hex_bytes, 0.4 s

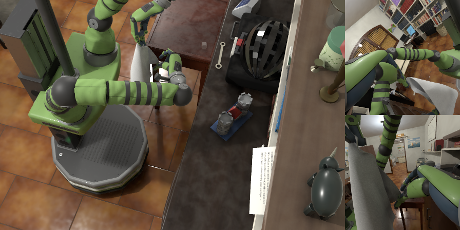R -40 1218 901, -51 68 53, 42 -34 84, 20, tips 16 16 147, 15 68 144, 6 34 82. L -96 1056 872, -10 93 -35, 88 25 40, 0, tips 16 -32 147, 15 -43 145, 7 -37 67. Camera 2548, 1 88 48, 100 -1 0

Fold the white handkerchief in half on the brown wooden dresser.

800800800800800800D49800800800800800800800800800800800800800800800FFF800800800800800800800800800
